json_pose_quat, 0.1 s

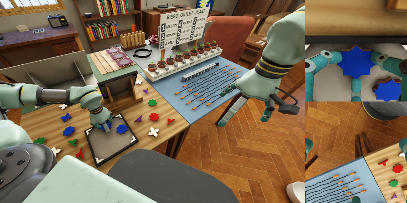R 433 -128 287, 0 0 -100, 0 100 0, 142, tips 0 -82 147, 71 41 147, -71 41 147. L 314 402 24, 1 1 -100, 100 -4 1, 51, tips 0 34 147, 29 -17 146, -29 -16 146. Base. Head 23 47. Camera 98 33 600, 62 26 -74, 39 -92 0
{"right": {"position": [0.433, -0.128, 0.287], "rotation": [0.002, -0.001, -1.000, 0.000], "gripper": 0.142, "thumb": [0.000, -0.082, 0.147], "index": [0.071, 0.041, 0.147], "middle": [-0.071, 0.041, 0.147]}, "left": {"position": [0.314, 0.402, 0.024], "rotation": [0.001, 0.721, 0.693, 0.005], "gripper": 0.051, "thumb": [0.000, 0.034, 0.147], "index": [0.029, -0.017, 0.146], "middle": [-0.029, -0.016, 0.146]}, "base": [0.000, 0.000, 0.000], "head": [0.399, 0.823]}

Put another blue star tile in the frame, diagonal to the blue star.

{"right": {"rotation": [0.001, -0.001, -1.000, -0.001]}, "left": {"position": [0.314, 0.402, 0.025], "gripper": 0.053, "thumb": [0.000, 0.037, 0.147], "index": [0.031, -0.018, 0.146], "middle": [-0.030, -0.017, 0.146]}}
